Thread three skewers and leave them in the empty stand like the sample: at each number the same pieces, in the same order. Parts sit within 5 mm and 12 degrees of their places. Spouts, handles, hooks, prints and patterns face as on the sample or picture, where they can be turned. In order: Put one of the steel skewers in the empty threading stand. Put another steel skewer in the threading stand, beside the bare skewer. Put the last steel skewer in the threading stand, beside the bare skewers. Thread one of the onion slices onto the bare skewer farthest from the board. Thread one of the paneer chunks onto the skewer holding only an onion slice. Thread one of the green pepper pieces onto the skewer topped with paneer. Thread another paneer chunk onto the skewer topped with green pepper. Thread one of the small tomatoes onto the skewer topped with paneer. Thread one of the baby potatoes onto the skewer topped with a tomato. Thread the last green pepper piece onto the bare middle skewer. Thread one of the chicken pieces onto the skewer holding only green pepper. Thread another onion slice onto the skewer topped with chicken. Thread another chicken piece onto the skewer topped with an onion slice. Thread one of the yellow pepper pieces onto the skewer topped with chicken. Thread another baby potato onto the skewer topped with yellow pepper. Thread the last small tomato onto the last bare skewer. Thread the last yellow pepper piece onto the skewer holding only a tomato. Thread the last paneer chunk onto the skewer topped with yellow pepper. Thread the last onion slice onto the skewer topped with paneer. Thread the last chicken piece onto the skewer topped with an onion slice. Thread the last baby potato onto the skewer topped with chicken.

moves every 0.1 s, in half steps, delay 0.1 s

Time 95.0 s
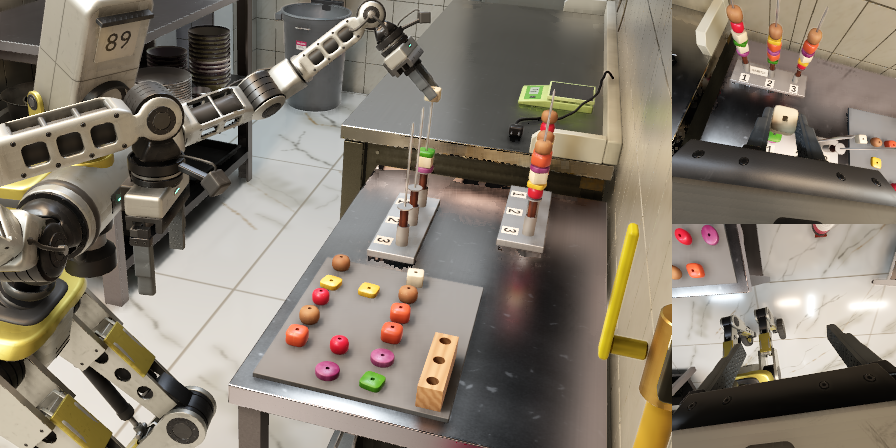C528 R447638474500600500487500401110e384598444 L558635660568571480471501404030e464637657

L500572500
L501576501
L501578501
L500578500
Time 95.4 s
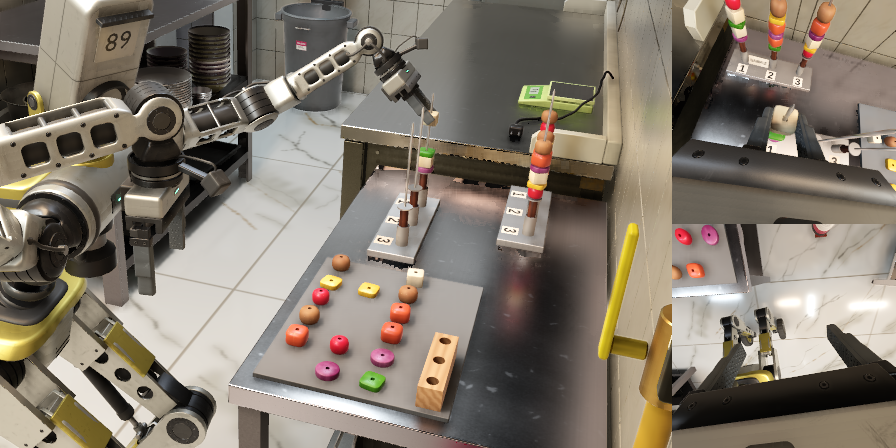C528 R447638474500600500487500401110e384598444 L558650660568571480471501404030e460647663

L500576500
L500560500
L501540501
L501520499
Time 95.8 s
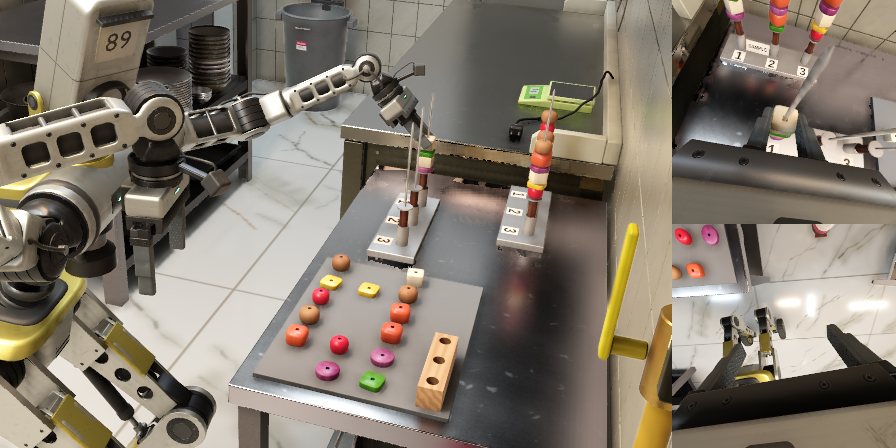C528 R447638475500600500487500401110e384599444 L558663660568571480471500404030e456654666

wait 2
L501510501
hold
L501506501
L501502501500500503513
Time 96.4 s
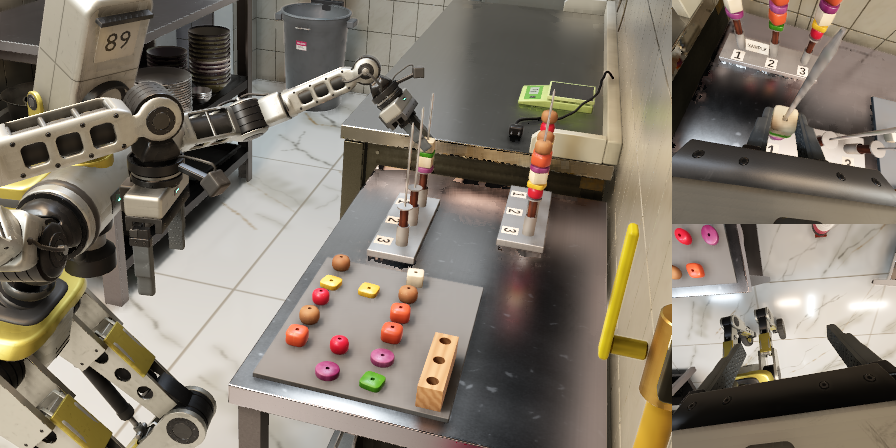C528 R447638474500600500487500401110e384598444 L558663660568570480471500404030e455655667

L501500499
hold
hold
L496500502
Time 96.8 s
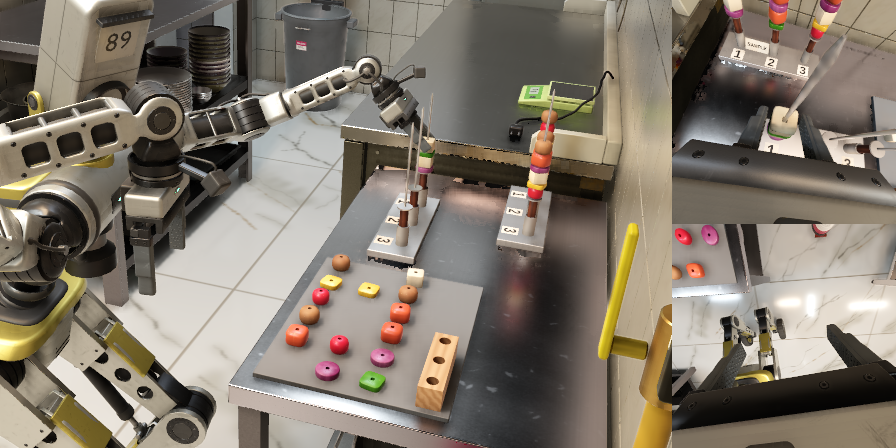C528 R447638475500600500487500401110e384598444 L558663660568571480471500404043e456655666

L472500509
L444500516
L418502511
L409506491
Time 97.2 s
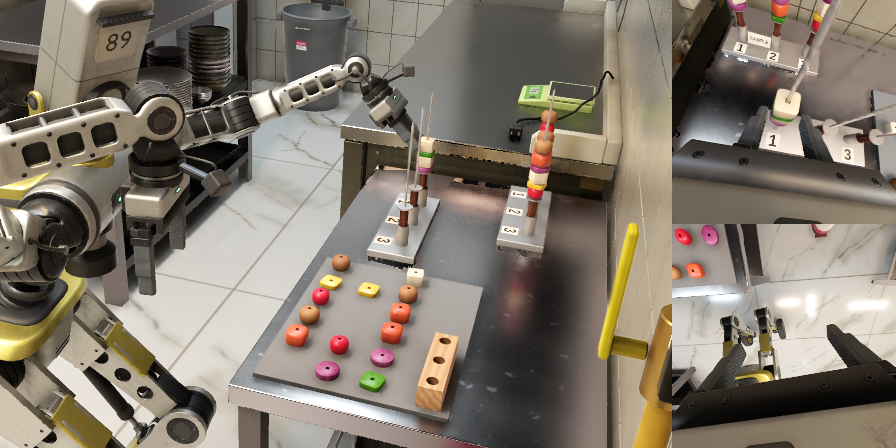C528 R447638475500600500487500401110e384598444 L550664662568571480471500404043e450656670

L421510453
L441514417
L456520398
L464520395
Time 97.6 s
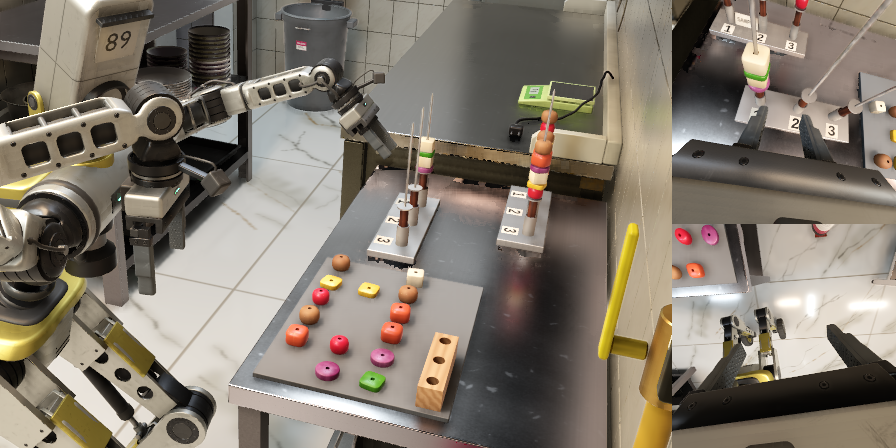C528 R447638475500600500487500401110e384598444 L535666650568571480471500404043e434653679

L468518393
L471518393
L471518393
L473518392
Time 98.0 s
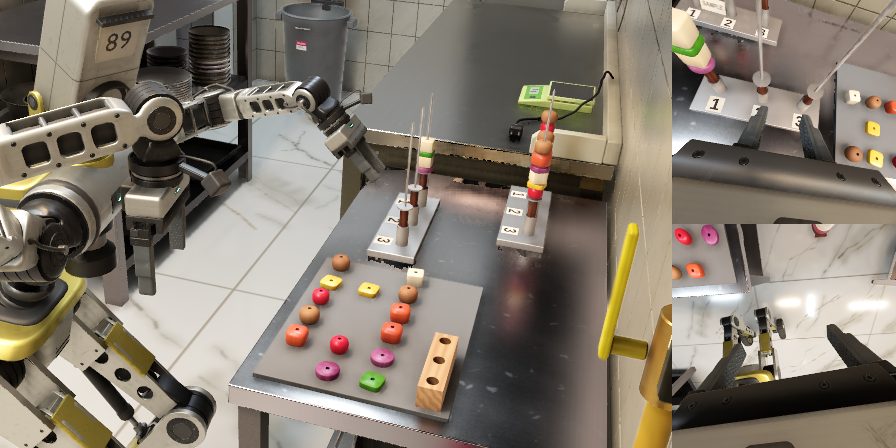C528 R447638475500600500487500401110e384598444 L528670628568571480471500404043e435654679

L475518392
L478518392e563528463
L481518392e567528456
L482516390e573534440
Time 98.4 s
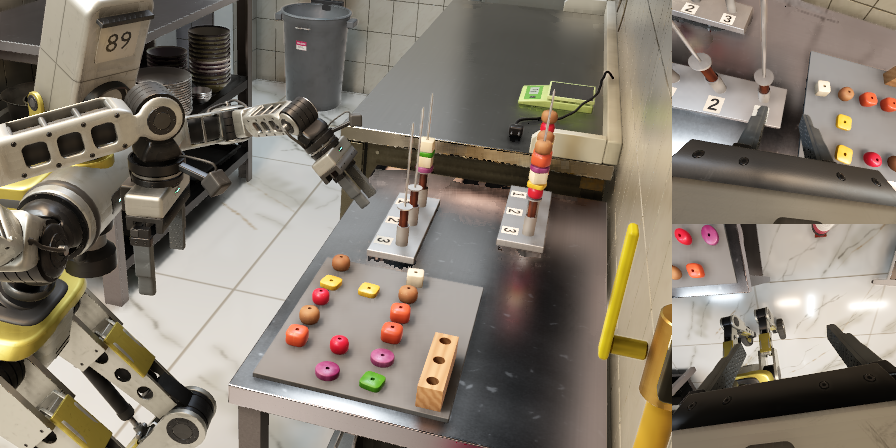C528 R447638475500600500487500401110e384599444 L522674605568571480471500404043e446661673

L484518392e572534433
L485518390
L485518390
L485518390
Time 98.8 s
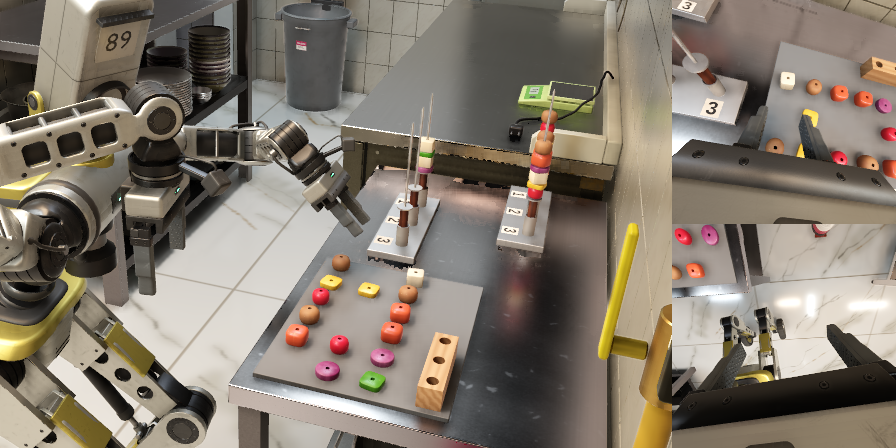C528 R447638475500600500487500401110e384598444 L519677581568571480471500404043e461667658

L487518391
L487518391
L485518390
L485518390e537484408
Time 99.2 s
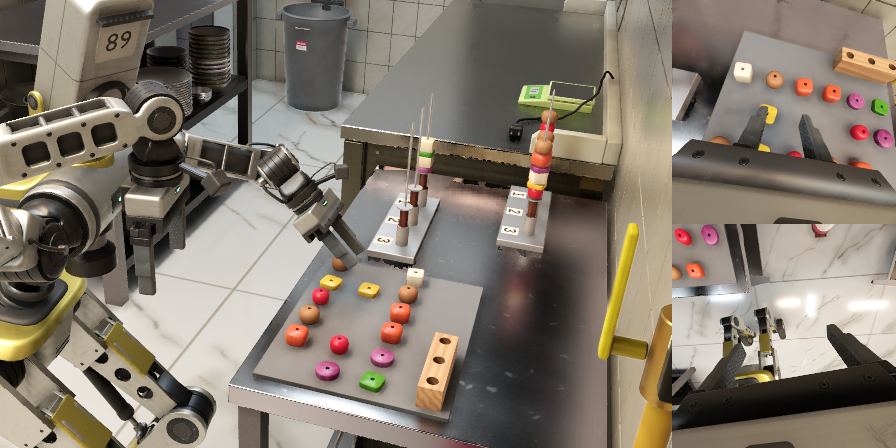C528 R447638475500600500487500401110e384598444 L516682558567571480471500404043e473671637

L485516390e534464414
L487516391e527462413
L487518394e518466410
L487516400e510474413
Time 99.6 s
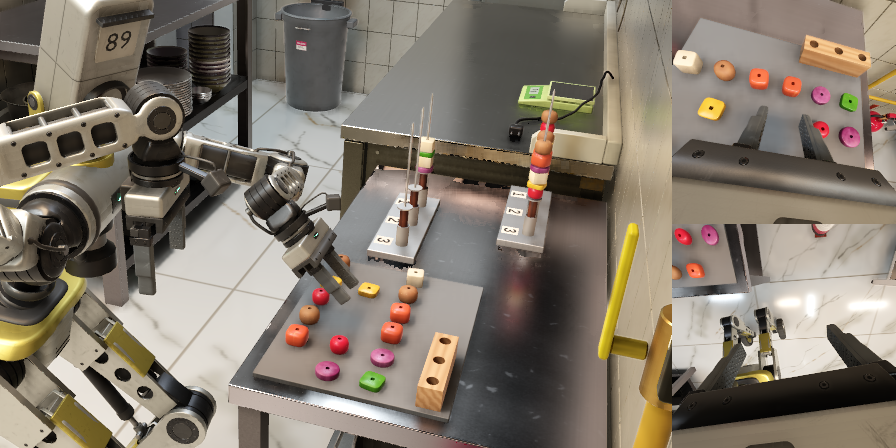C528 R447638475500600500487500401110e384598444 L513685535568571480471500404043e480666617

L488512420
L490510441
L496506469
L500502489
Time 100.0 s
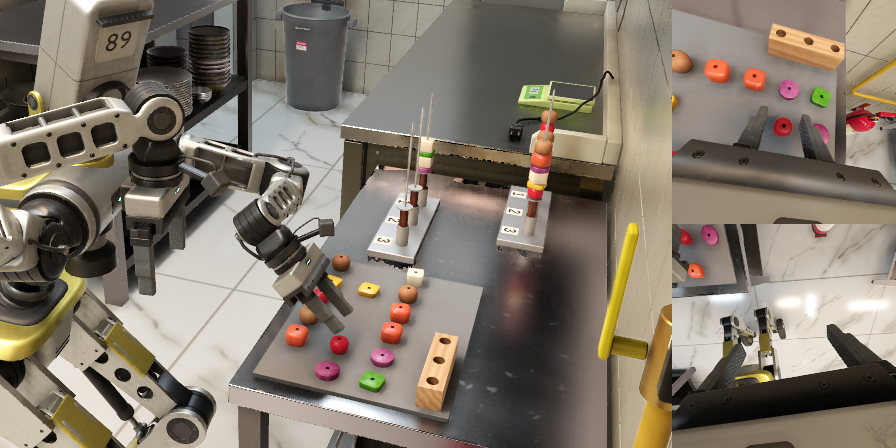C528 R447638475500600500487500401110e384598444 L510688519568571480471500404043e480663601

hold
hold
L500516500
L500532500
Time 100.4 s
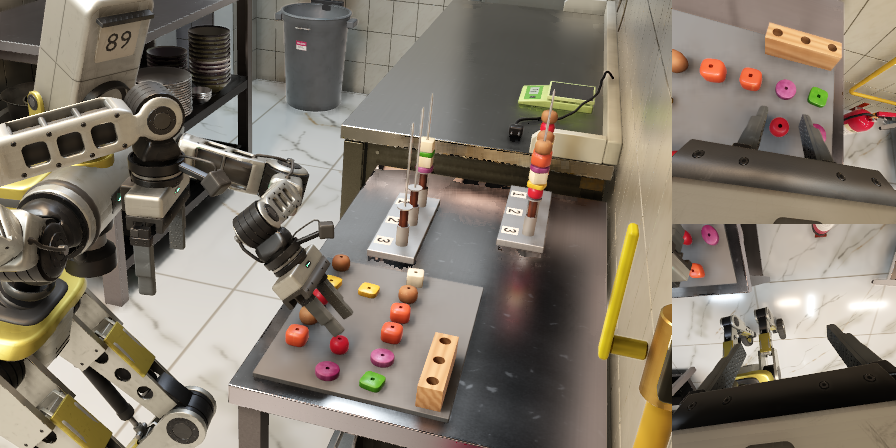C528 R447638475500600500487500401110e384598444 L510688518568571480471500404043e480663600

L501544501
L500544500
L500536500
L500524500
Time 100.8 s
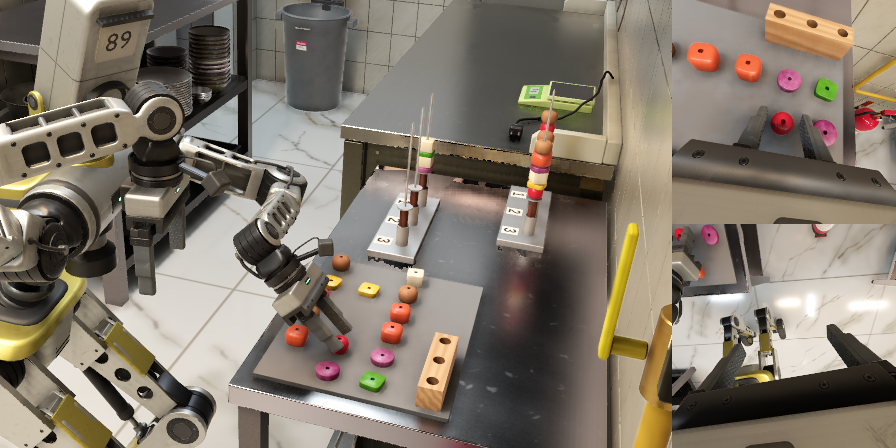C528 R447638475500600500487500401110e384598444 L510697518567571480471500404043e479667601

L500512500
hold
hold
L500498500500500500497
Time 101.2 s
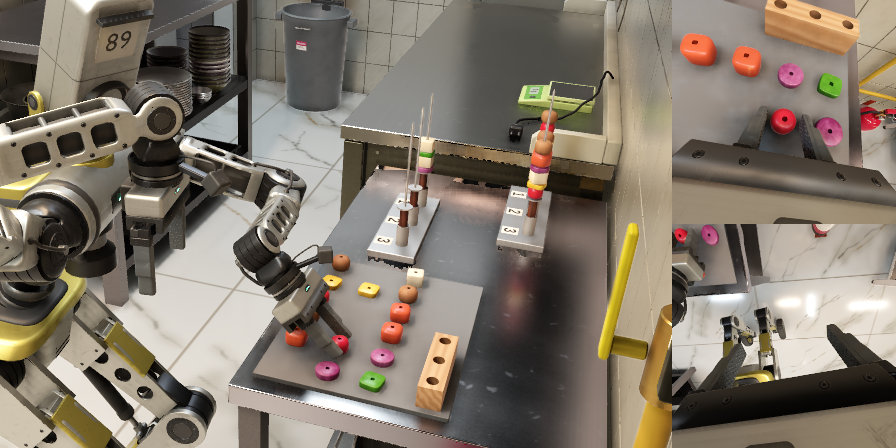C528 R447638475500600500487500401110e384598444 L510699518567571480471500404043e479669601

hold
L500500500500500500497
hold
L500500500500500500497
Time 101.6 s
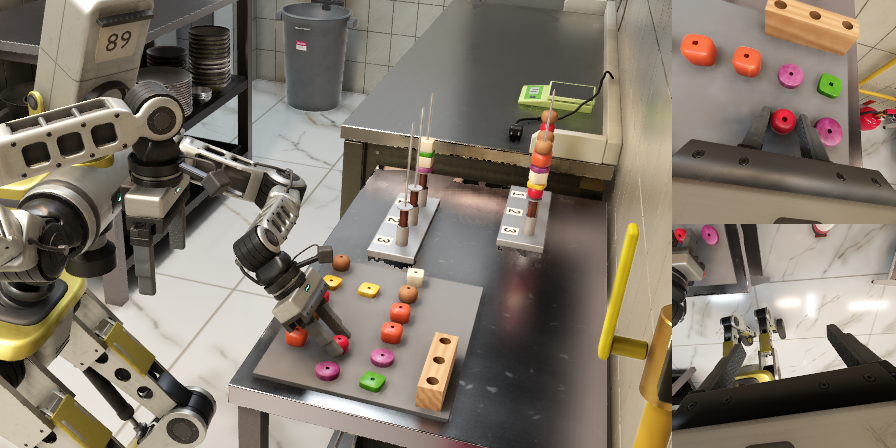C528 R447638475500600500487500401110e384598444 L510699518567571480471500404037e479669601

hold
L500500500500500500497
hold
L500500500500500500497
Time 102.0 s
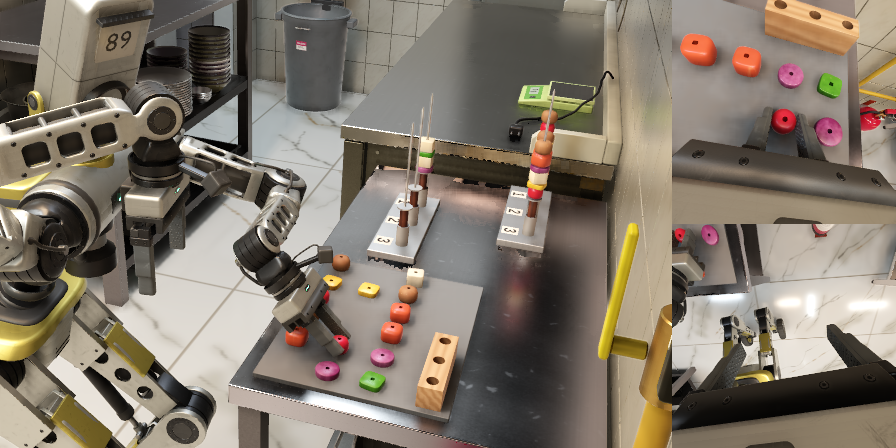C528 R447638475500600500487500401110e384598444 L510699518567571480471500404031e479669601

hold
L500496500
L500474500500500500497
L500446503
L502422516
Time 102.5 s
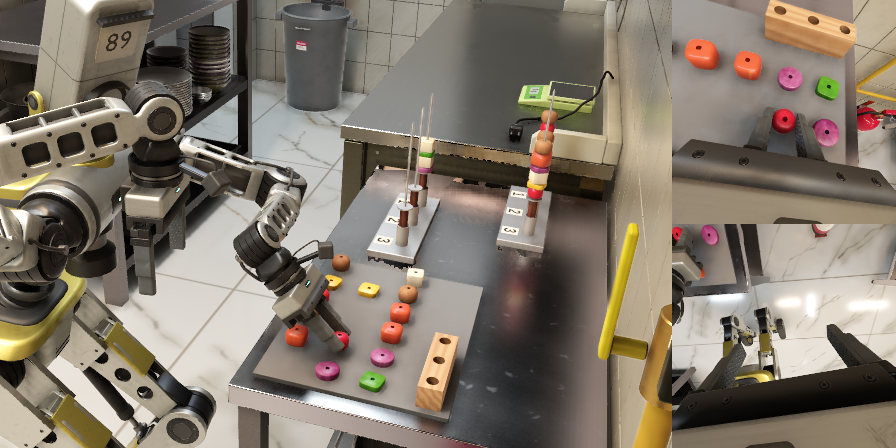C528 R447638475500600500487500401110e384598444 L510695518568571480471500404029e479668601

L505414532e515440528
L509420558e514434555
L510434580
L511448596500500500500
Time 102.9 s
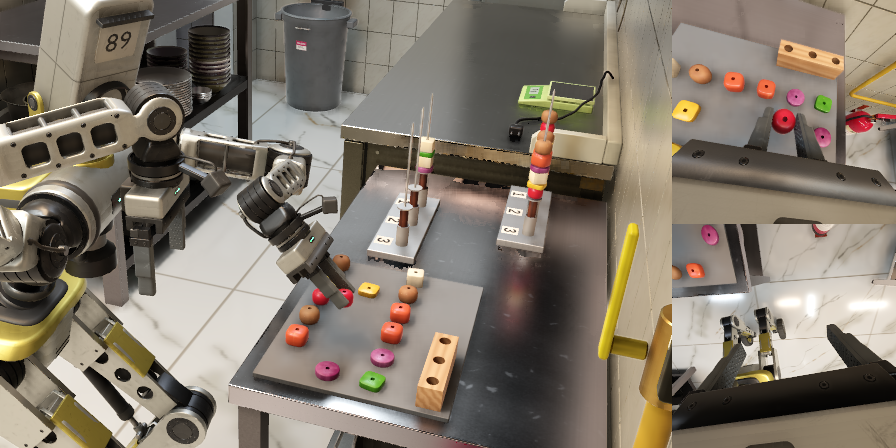C528 R447638474500600500487500401110e384599444 L512678528568571480471500404029e482657607

L513458600
L514464601
L513464603
L513464603
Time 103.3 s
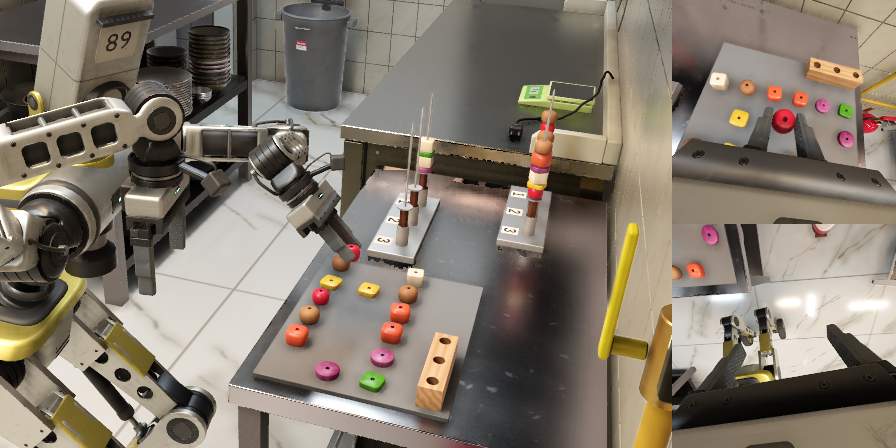C528 R447638475500600500487500401110e384599444 L514669549568571479471500404029e480653626

L513464603
L514464601
L513464603
L513464603
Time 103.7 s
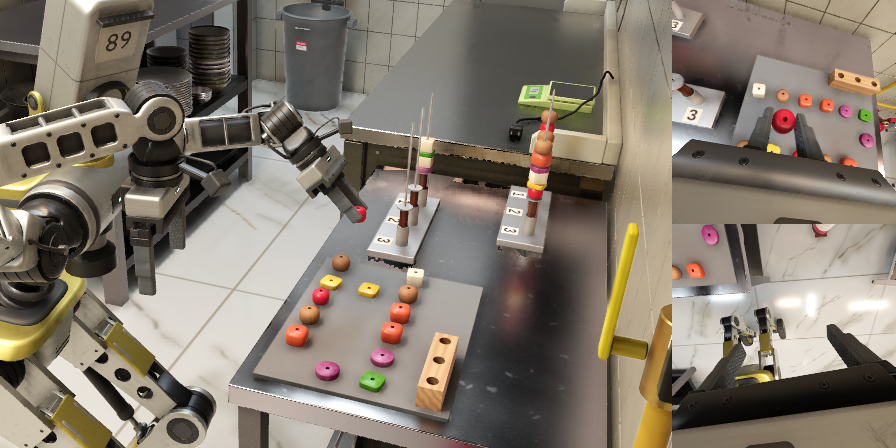C528 R447638475500600500487500401110e384599444 L517662571568571479471500404029e473651646

L513464603e443482572
L514462601
L516462603
L520464601
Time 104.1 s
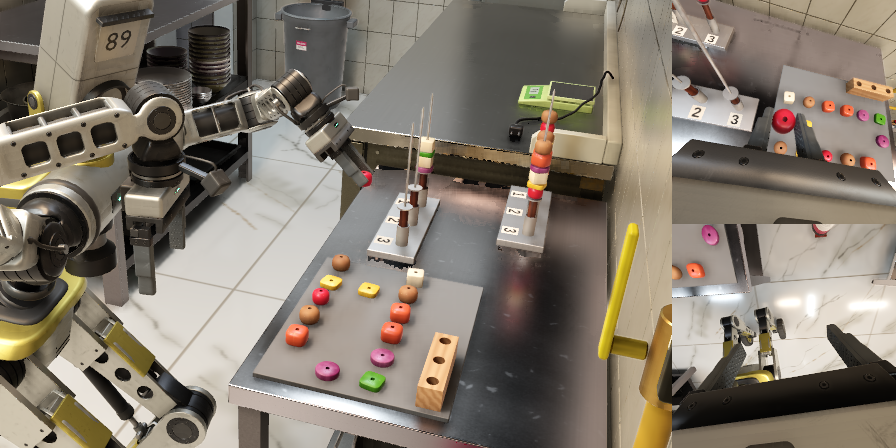C528 R447638475500600500487500401110e384598444 L520653593568571479471500404029e461648662

L523464601
L527464600
L530462600
L534462598
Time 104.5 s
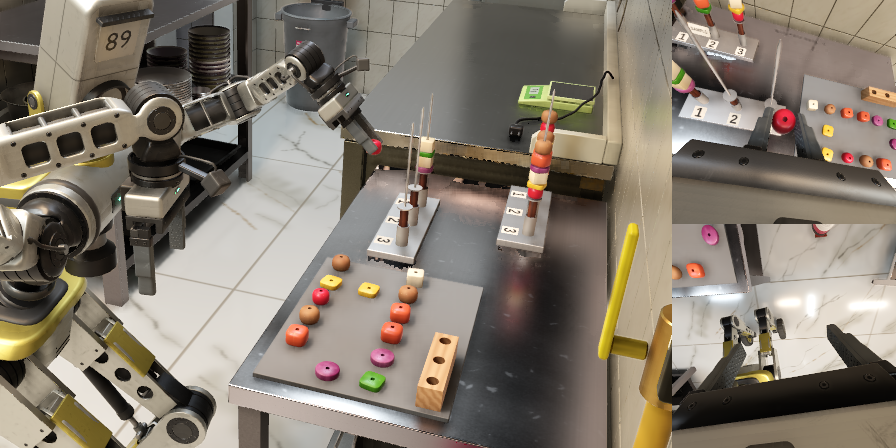C528 R447638475500600500487500401110e384598444 L526646614567571479471500404029e450647671

L536462597
L540464595
L544464593
L545464592
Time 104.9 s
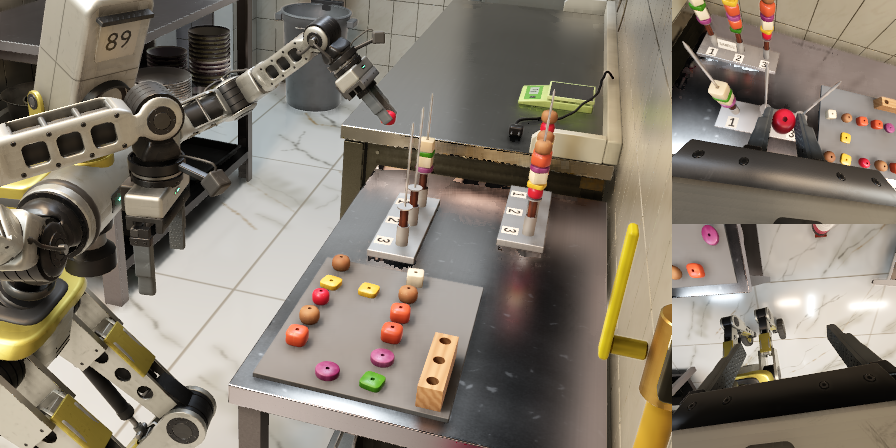C528 R447638475500600500487500401110e384598444 L534638635567571479471500404029e448645673

L545464592
L545464589
L545466584
L536472567
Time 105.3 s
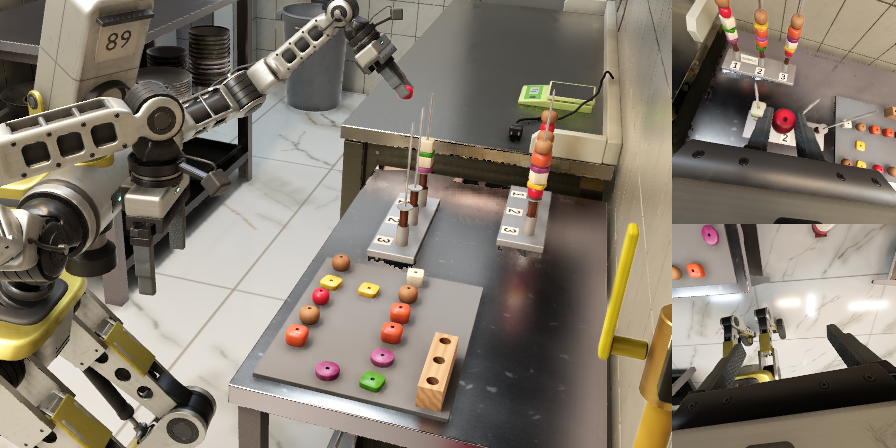C528 R447638475500600500487500401110e384598444 L544630654567571479471499404029e453641669

L526480549
L514490526
L506496508
hold
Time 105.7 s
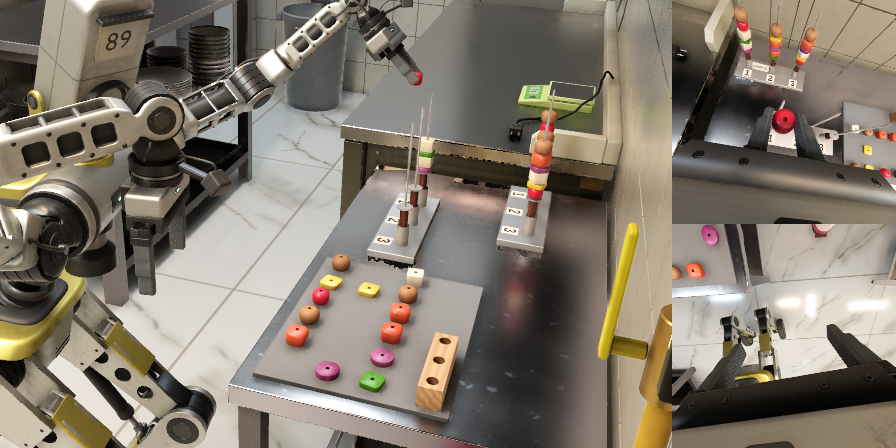C528 R447638475500600500487500401110e384598444 L548627663567571479471500404029e458635664

hold
L529502492500500500497
L553506484
L552508480
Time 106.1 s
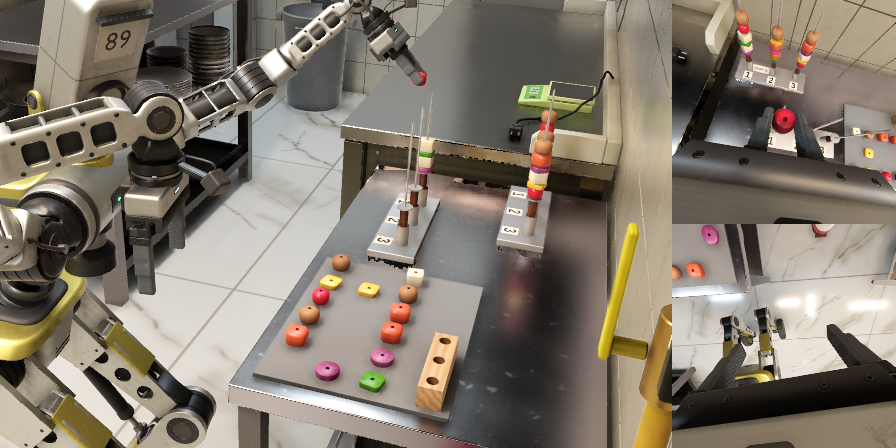C528 R447638475500600500487500401110e384598444 L552627662567571479471500404029e459634662

L532508489
L516510498501498499497
L506514500
L500518500500500500500
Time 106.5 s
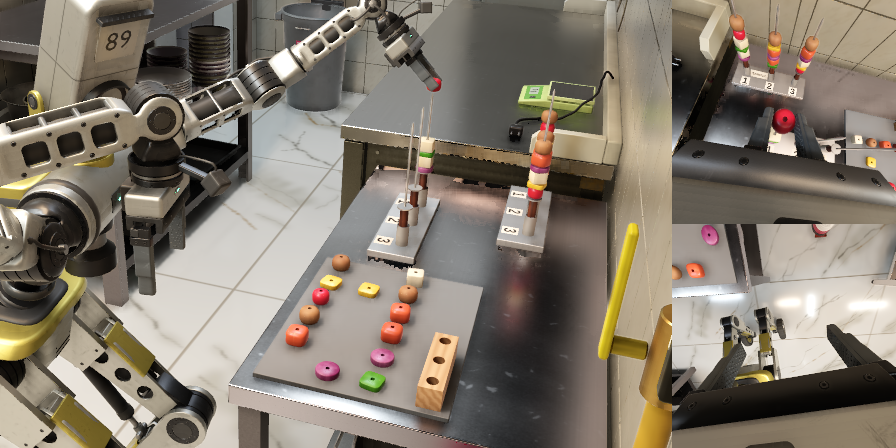C528 R447638475500600500487500401110e384598444 L559629660568571480471500404029e464631656

L500520500
L501524501
L501526501
L500520500
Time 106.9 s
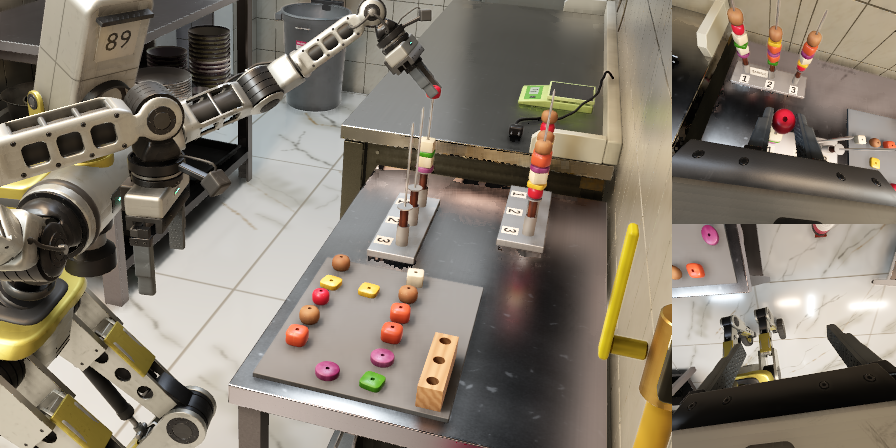C528 R447638475500600500487500401110e384598444 L559633660568571480471500404029e463635658

hold
hold
hold
L500522500
L500546500
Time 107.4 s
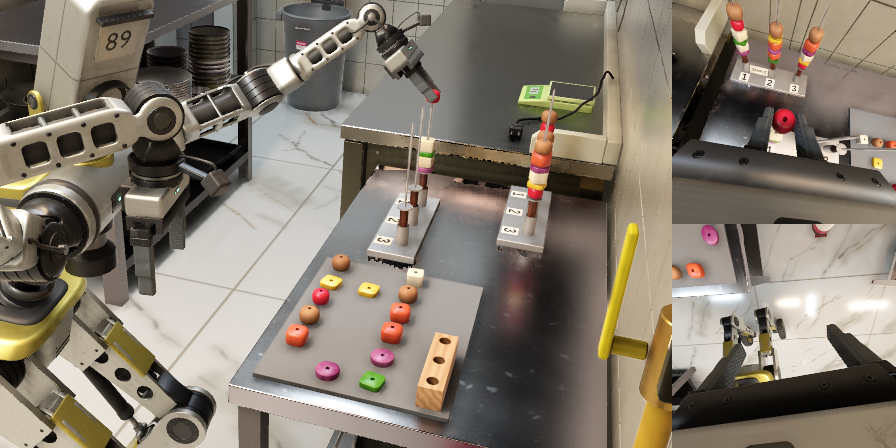C528 R447638475500600500487500401110e384598444 L558635660568571480471500404029e463637659

L501564501
L501570501
L500572500
L500570500
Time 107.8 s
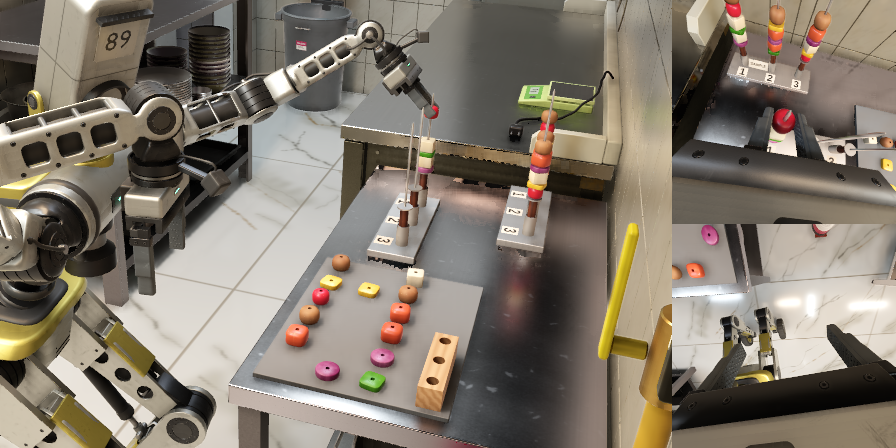C528 R447638474500600500487500401110e384598444 L559646660568570480471500404029e460644663

L501556501
L500540503
L500522500
hold
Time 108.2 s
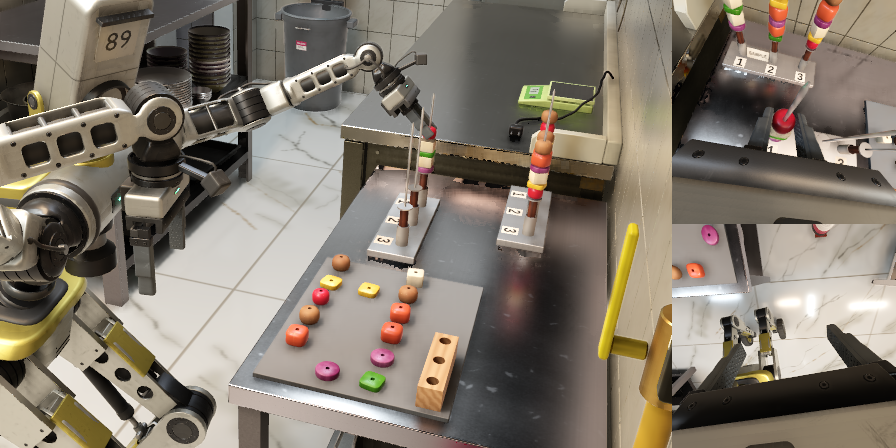C528 R447638475500600500487500401110e384598444 L559657660568570480471500404029e456649666

hold
L500504500
L500502500500500503514
hold
hold
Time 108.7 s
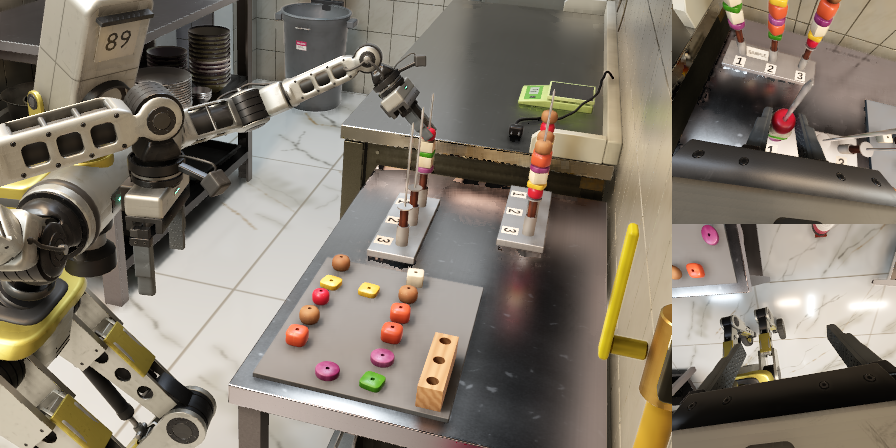C528 R447638475500600500487500401110e384598444 L558657660568571480471500404043e456649666

L500496500
L496498502
L473500508
L445500514
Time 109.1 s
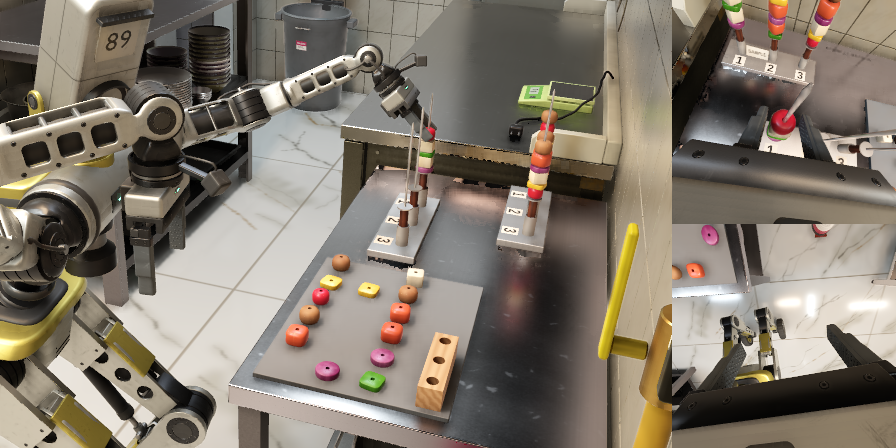C528 R447638475500600500487500401110e384598444 L558657660567571480471500404043e456649666

L421502511
L409510494
L421520459
L441528423
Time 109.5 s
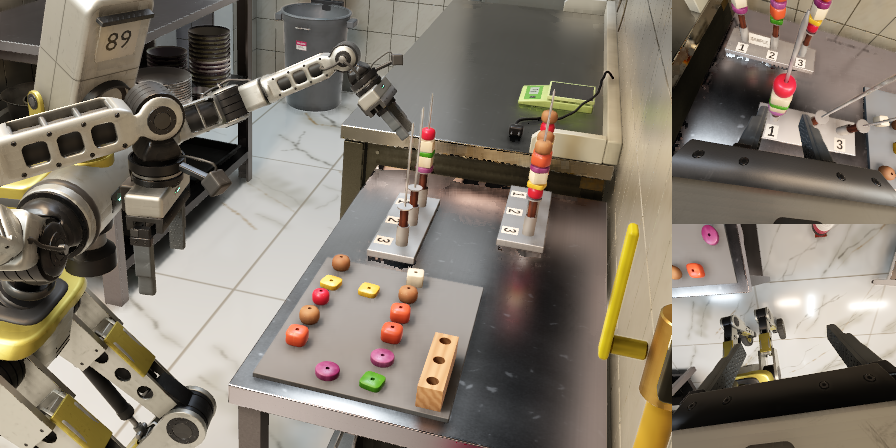C528 R447638475500600500487500401110e384598444 L543658661568571480471500404043e441651676

L457532402
L466532399500500500503
L469534399
L471534396
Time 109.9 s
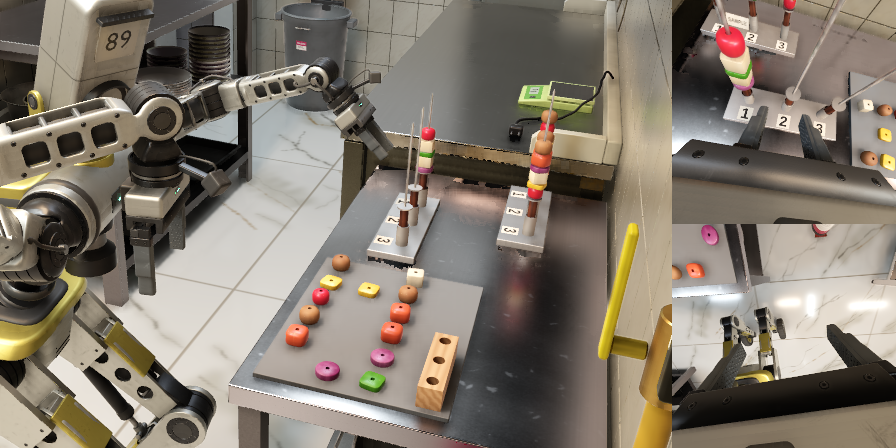C528 R447638475500600500487500401110e384598444 L533664643568571480472501404044e433650680

L477532396
L483532396e541514483
L494532395
L502530395
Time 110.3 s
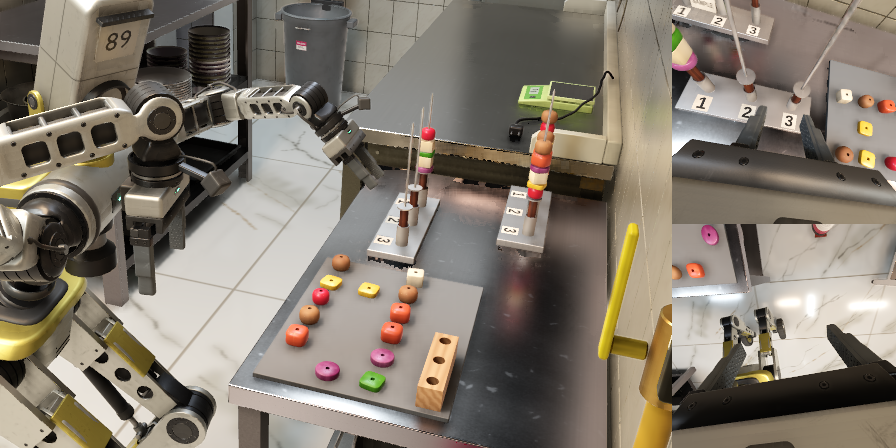C528 R447638475500600500487500401110e384598444 L527671621568571480472501404046e438653678

L511530395
L519528395
L528526397
L534528400
